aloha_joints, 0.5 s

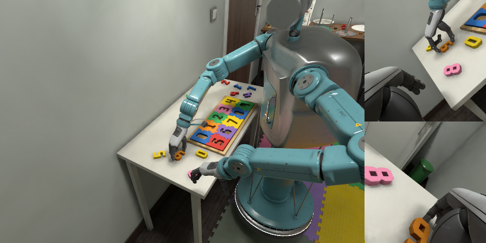R joints 78 -5 -92 59 57 -42 22, 550 147 17, 2 2 -100, 61 79 2, 34, tips 15 12 125, 15 78 126, 6 43 75. L joints 51 98 -64 124 80 -30 2, 409 381 104, 0 1 -100, -88 48 0, 96, tips 15 12 123, 21 -106 124, 4 -106 125. Torso joints 236. Base. Camera 430 874 766, 10 -79 -61, -100 -7 -7
[0.884, 1.704, -1.115, 2.157, 1.397, -0.524, 0.026, 1.00, 0.015, 0.012, 0.123, 0.021, -0.106, 0.124, 0.004, -0.106, 0.125, 1.361, -0.091, -1.612, 1.024, 0.991, -0.728, 0.375, 0.36, 0.015, 0.012, 0.125, 0.015, 0.078, 0.126, 0.006, 0.043, 0.075, 0.236, 0.000, 0.000, 0.000]

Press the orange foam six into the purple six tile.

[0.884, 1.704, -1.116, 2.158, 1.397, -0.524, 0.027, 1.00, 0.015, 0.012, 0.123, 0.021, -0.106, 0.124, 0.004, -0.106, 0.125, 1.396, -0.071, -1.591, 1.086, 0.995, -0.778, 0.399, 0.33, 0.015, 0.014, 0.125, 0.015, 0.076, 0.126, 0.006, 0.043, 0.073, 0.236, 0.000, 0.000, 0.000]
